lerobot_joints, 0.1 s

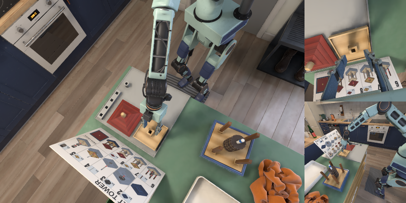R joints -9 49 26 80 -35 38 29, 654 276 102, 33 11 -94, -32 95 0, 56. Torso joints 406. Base. Camera 679 473 879, -13 -35 -93, -78 62 -13
{"j1.pos": -8.6, "j2.pos": 49.0, "j3.pos": 25.6, "j4.pos": 80.1, "j5.pos": -34.6, "j6.pos": 37.5, "j7.pos": 28.5, "grip.pos": 41, "t1.pos": 405.7, "forward.pos": 0.0, "left.pos": 0.0, "turn_left.pos": 0.0}

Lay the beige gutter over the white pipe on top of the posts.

{"j1.pos": -8.8, "j2.pos": 49.3, "j3.pos": 25.4, "j4.pos": 80.0, "j5.pos": -34.7, "j6.pos": 37.2, "j7.pos": 28.7, "grip.pos": 41, "t1.pos": 405.6, "forward.pos": 0.0, "left.pos": 0.0, "turn_left.pos": 0.0}
